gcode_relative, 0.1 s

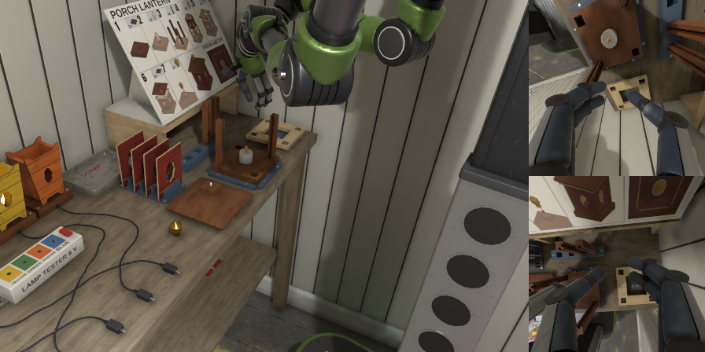R 583 -259 230, 42 6 -91, 14 -99 0, 32, tips 0 -25 145, 12 24 147, -12 24 147. L 501 -171 187, -7 -21 -98, 96 -27 -2, 31, tips 0 25 145, 12 -23 147, -12 -25 147. Base. Camera -115 742 668, 44 -71 -55, -82 -56 6

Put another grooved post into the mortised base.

T1 G91 G1 X0.4 Y-0.2 Z-0.3 A0.0 B0.0 C0.0 S32.1
T2 G91 G1 X22.6 Y1.5 Z0.2 A-0.4 B-0.5 C0.1 S31.7
